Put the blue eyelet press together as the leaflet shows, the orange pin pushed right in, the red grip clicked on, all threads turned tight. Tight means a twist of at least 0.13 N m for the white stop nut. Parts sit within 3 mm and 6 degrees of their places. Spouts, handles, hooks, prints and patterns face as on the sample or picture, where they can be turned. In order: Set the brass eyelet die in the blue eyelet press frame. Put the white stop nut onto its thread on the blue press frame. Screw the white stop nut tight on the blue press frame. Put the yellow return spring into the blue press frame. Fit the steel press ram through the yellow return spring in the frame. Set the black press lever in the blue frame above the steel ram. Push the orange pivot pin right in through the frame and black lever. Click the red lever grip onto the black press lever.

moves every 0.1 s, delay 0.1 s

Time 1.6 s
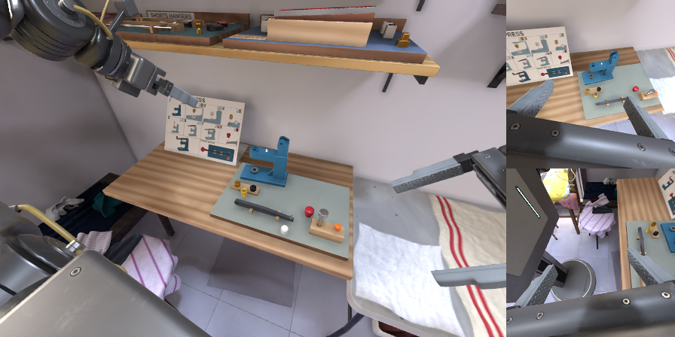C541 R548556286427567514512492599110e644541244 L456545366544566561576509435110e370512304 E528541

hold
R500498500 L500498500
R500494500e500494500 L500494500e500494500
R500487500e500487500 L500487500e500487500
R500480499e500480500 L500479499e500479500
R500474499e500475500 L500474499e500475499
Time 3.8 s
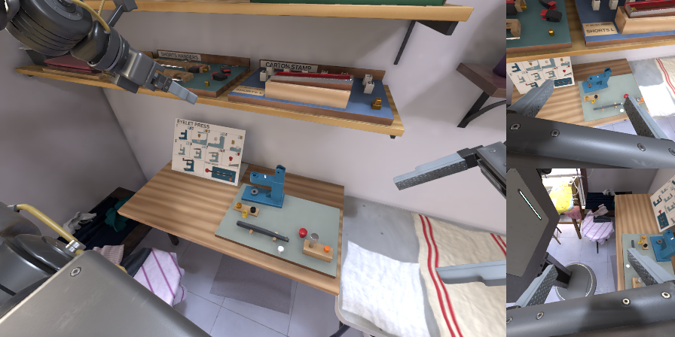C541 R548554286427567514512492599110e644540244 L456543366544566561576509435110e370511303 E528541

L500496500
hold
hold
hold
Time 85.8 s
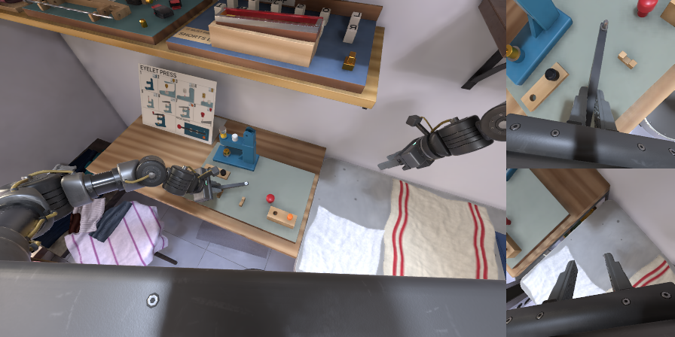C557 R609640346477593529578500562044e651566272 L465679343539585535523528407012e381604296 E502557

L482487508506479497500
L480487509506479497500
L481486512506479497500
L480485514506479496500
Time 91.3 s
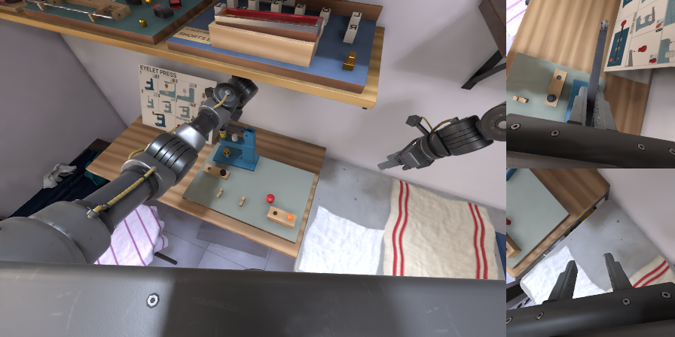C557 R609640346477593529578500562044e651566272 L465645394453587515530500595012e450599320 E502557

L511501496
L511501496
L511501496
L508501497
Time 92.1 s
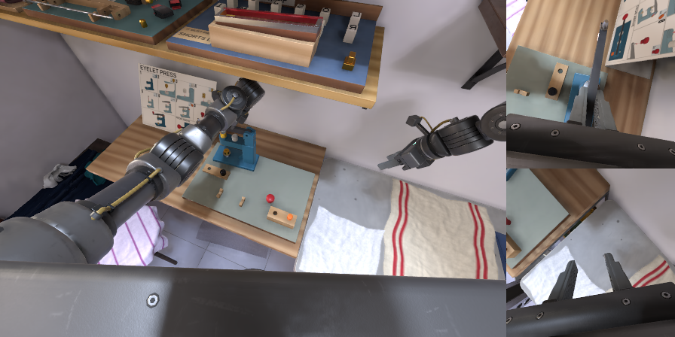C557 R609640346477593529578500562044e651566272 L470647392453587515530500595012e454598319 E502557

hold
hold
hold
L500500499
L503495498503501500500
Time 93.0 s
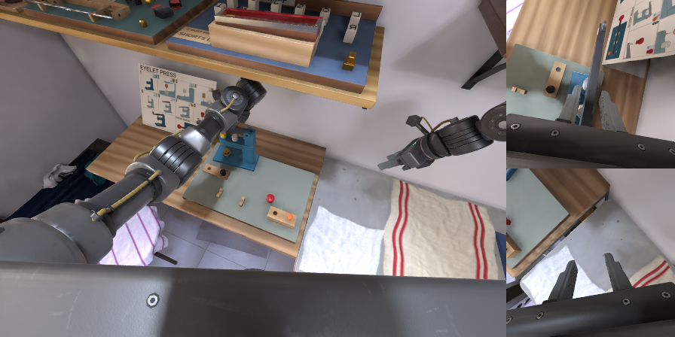C557 R609640346477593529578500562044e651566272 L472644392454586520531494595036e452601318 E502557

L504491495505519501500
L502494495504521501500
L503495494504522502500
L503495493504521502500
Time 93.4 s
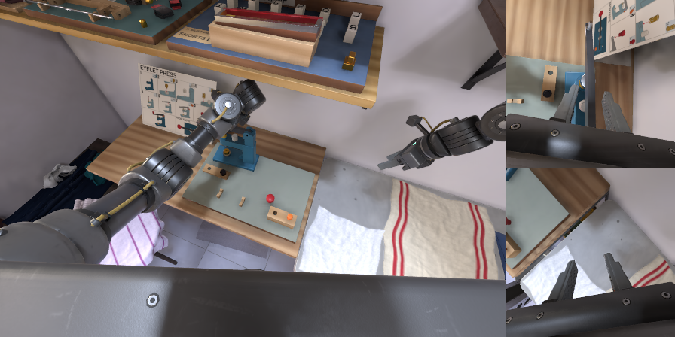C557 R609640346477593529578500562044e651566272 L474640390460584537552488585038e445608315 E502557

L503495492504521502500
L504497492504522501500
L504498491504522501500
L505499489504522501500
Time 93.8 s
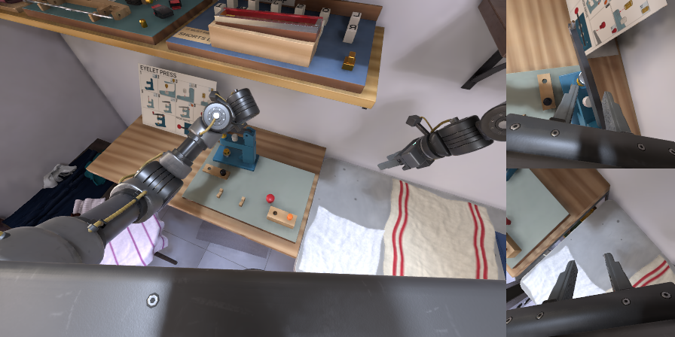C557 R609640346477593529578500562044e651566272 L475638388470581551574485566038e437615310 E502557

L505499488504521502500
L506501486504521502500
L507502485504521502500
L508504483504521501500
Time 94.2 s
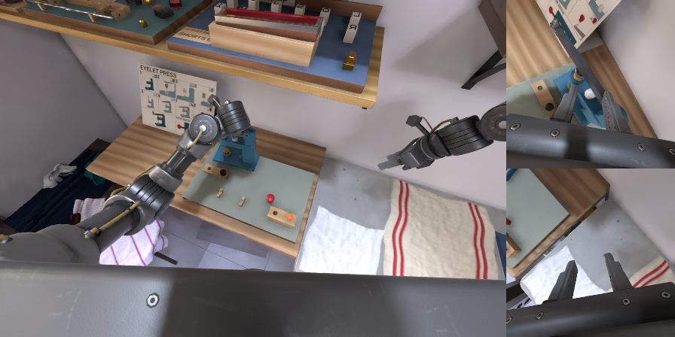C557 R609640346477593529578500562044e651566272 L478638383485577561589484542038e431621303 E502557

L509505482504521501500
L511506480504522501500
L512508479504522502500e487516475
L514510476504522502500e487515474
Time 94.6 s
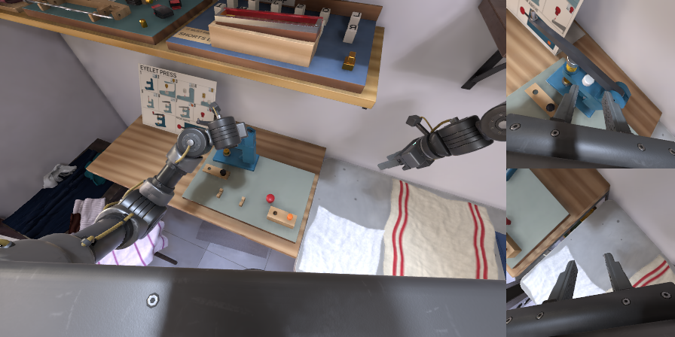C557 R609640346477593529578500562044e651566272 L481639377502574567598484515038e426626296 E502557

L516512474504521501500e486513477
L518513471504521501500e482507482
L520516469504522501500
L523518466504522502500
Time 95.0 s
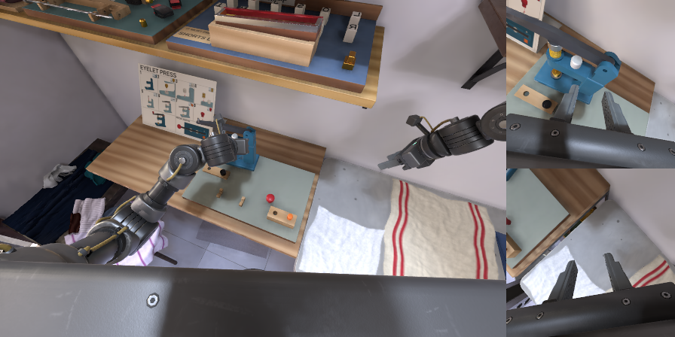C557 R609640346477593529578500562044e651566272 L487643367519571568598486487038e420631288 E502557

L525521463504522502500
L528523459503521501500e475496494
L530524456503521501500e482499491
L532525453503521501500e490503488
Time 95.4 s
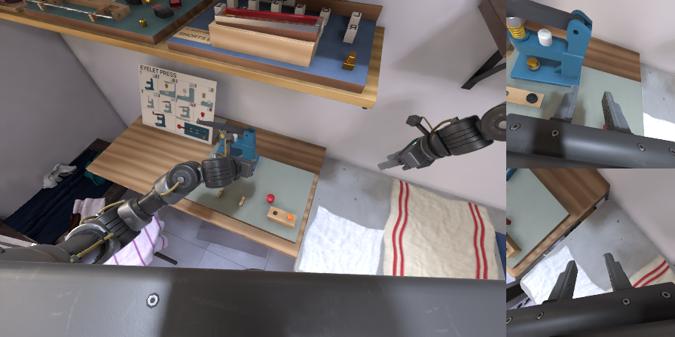C557 R609640346477593529578500562044e651566272 L496651353536568564591490459038e409630285 E502557

L533526451504520501500
L533526450504519501500
L533526450503518501500
L533525450503518501500
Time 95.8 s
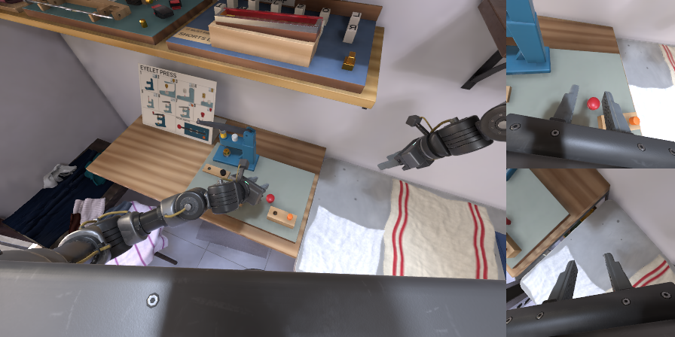C557 R609640346477593529578500562044e651566272 L508660336551566556577494437038e407631281 E502557

L533525450503517501500
L532525454503517501500
L530525461503516501500
L524520476502513500500
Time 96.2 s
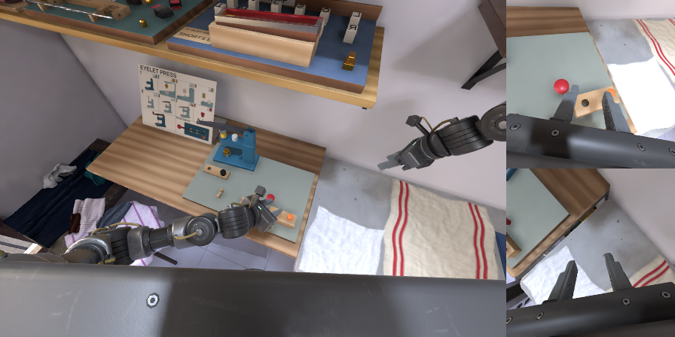C557 R609640346477593529578500562044e651566272 L521670317561565546561498421038e411635276 E502557

L517515489501509500500
L509508498
hold
hold
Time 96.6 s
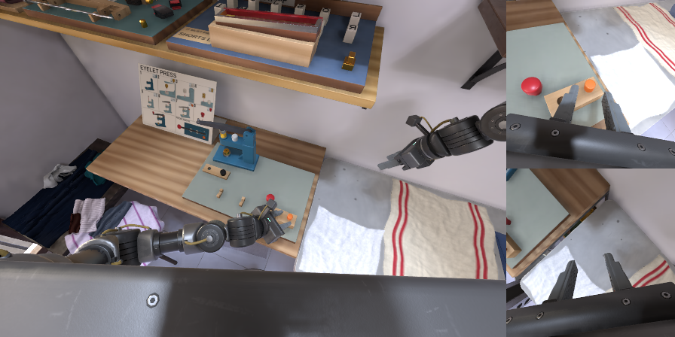C557 R609640346477593529578500562044e651566272 L528676311566564539550500414038e415636276 E502557

hold
hold
hold
L504504503
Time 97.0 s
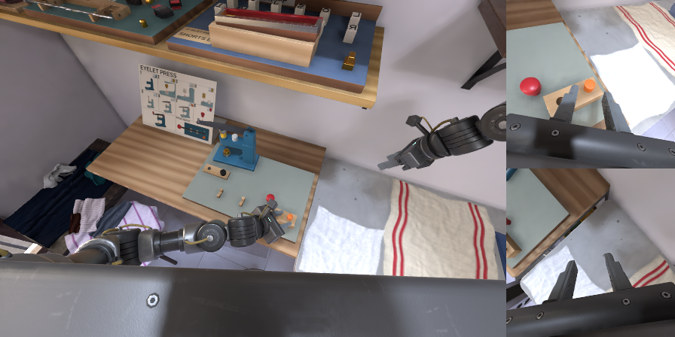C557 R609640346477593529578500562044e651566272 L528676311566564538550500414038e415636276 E502557

L508508506
L512512508
L513513508
L512512507
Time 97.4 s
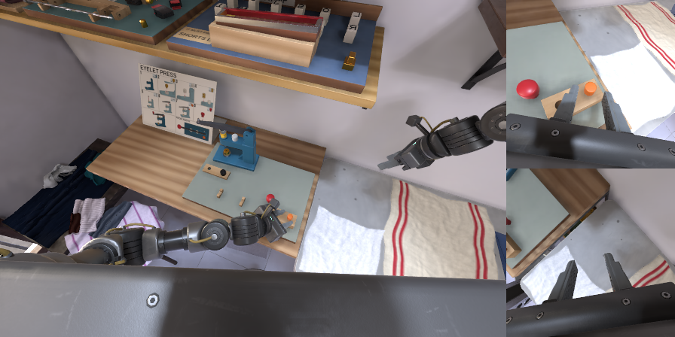C557 R609640346477593529578500562044e651566272 L531679313566564538550500414038e418636277 E502557

L510509506
L506505503
hold
hold
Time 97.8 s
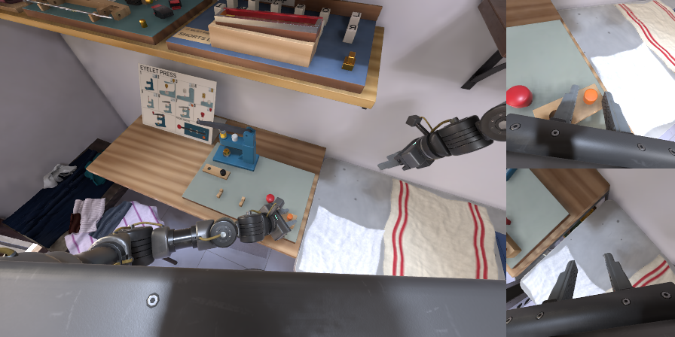C557 R609640346477593529578500562044e651566272 L534683315566564538550500414038e422636278 E502557

L499500500500500500462
hold
hold
hold
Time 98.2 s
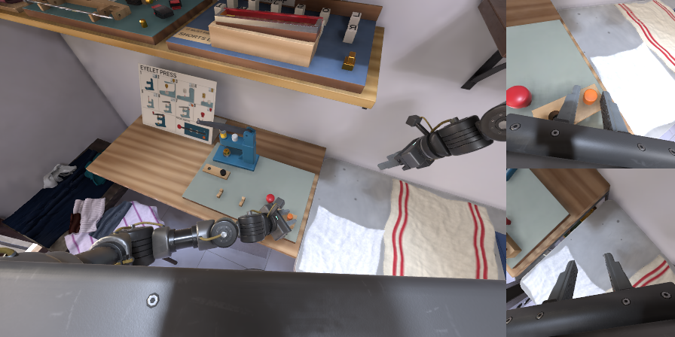C557 R609640346477593529578500562044e651566272 L534683315566564538550500414025e423636278 E502557

hold
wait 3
R493501502501499502508 L500494500e500501498
R485502506503497504500 L500487500
R471504511505495507500 L500479500
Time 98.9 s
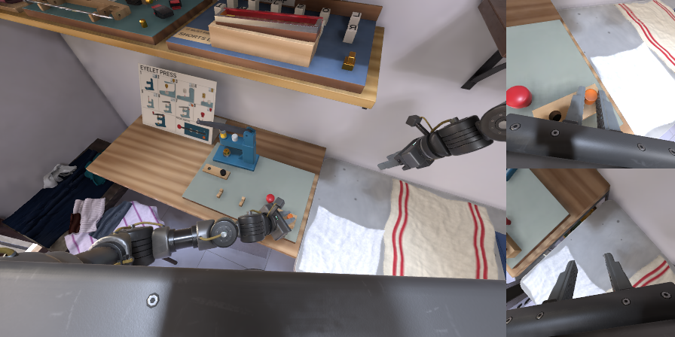C557 R609640347476593529578501562044e651566272 L534682315566564538550500414018e423636278 E502557

R458506516507494509500 L500475500
R447509519508493511500 L499475501497497498500
R441510520509492513500 L499479502493493495500
R440510520509492514500 L498484502489490493500
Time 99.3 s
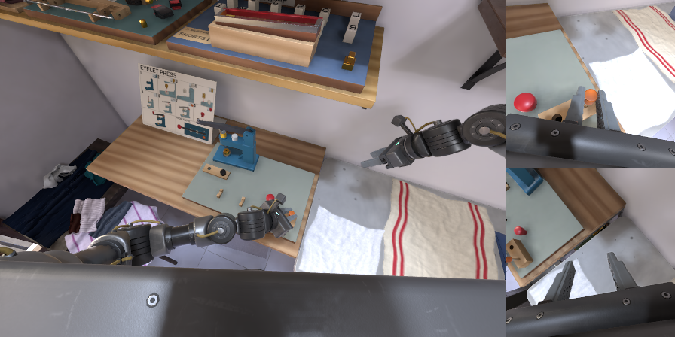C557 R595642352464587534573504568052e648571275 L534674315566564538551499414018e422636279 E502557

R439510520510492514500 L498486502486488491500
R439510519510491513500 L497487502485487491500
R439511519510491513500 L496488503485487491500
R439510519509491513500 L495489505485487491500
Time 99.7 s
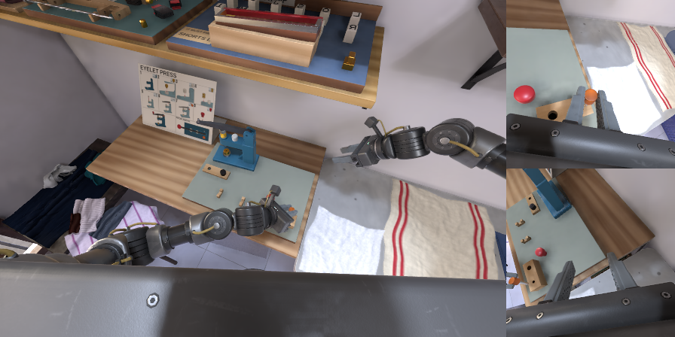C557 R572646359446575539564507576052e642581281 L534668316567564538562479424018e421637277 E502557

R440511519509492513500 L494490506485487491500
R440509520509492513500 L493490507485486491500
R440509520509493513500 L492490508485486492500
R440508520509493513500 L492491508485487492500e502503492
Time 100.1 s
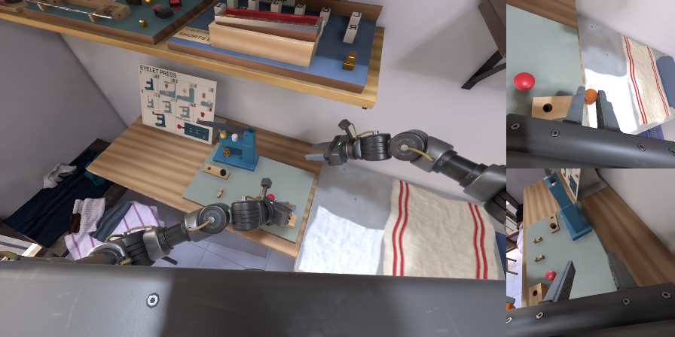C557 R549650366430560539554508584052e631592289 L532664318568563537570458442018e421638274 E502557

R441508519508493512500 L491491508485487492500
R441508520508493511500 L490491509485487492500
R442507520508493511500 L490492510485486493500
R441507521508493511500 L489493511485486493500
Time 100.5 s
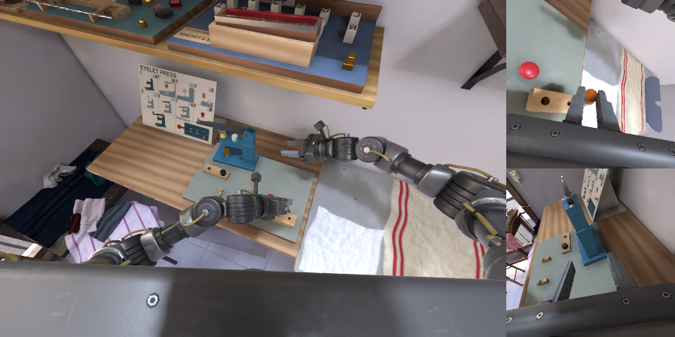C557 R527653374418544537544507589052e615602297 L528661321568563537573441464018e422639271 E502557

R442506520508493511500 L489493511485486493500
R445505519508493511500 L488493511485486493500
R450505517507494510500 L488493511485486492500
R463503513506495508500 L488494511485486493500
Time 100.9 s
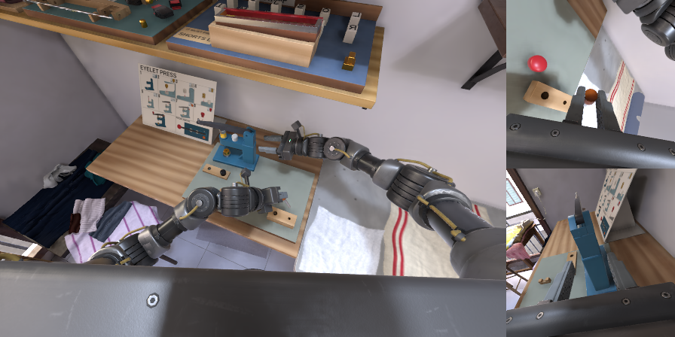C557 R505656381409527532535503594052e593608306 L524658325568564537571430491018e422639271 E502557

R476501508504497505460 L488494512485486493500
R489501503502499503460 L488494513485485493500
R497500501501500501460 L488494512485485493500
R501500500500500500460 L488495512485485494500
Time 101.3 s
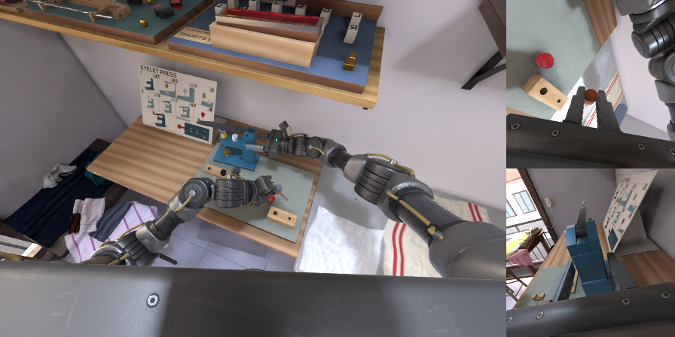C557 R495657385406518529530500596049e577608310 L520656330567565537563425517018e423638273 E502557

R501500499500500500465 L487495513486485494500
L487495513486485494500
L486495513486485493500
L487495513486485494500
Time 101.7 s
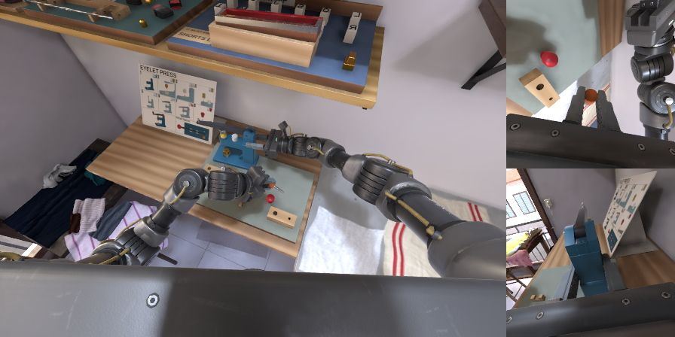C557 R494657385406517529530500595034e577608310 L515654334565566537551426543018e423638275 E502557

L487496513486484494500
L487495513486484494500
L487496513487484494500
L486495513487484494500
